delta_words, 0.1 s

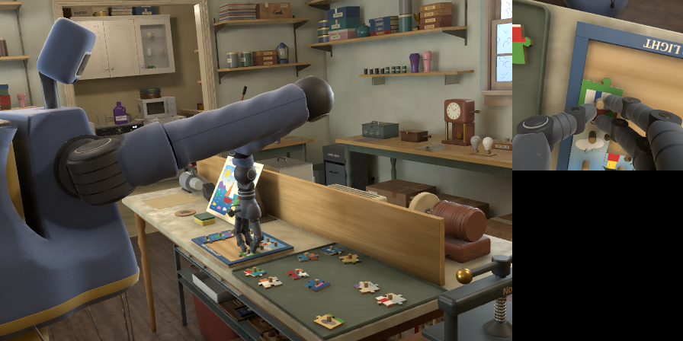R -67 617 1738, -1 100 1, -59 -1 81, 4, tips 0 -13 175, 15 19 178, -15 8 177. Base. Camera 656, -2 20 98, 100 8 0

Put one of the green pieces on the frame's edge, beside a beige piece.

R up 12 near 2 tipaway 0 open 19t500490502i500509501m500511501 B500500500
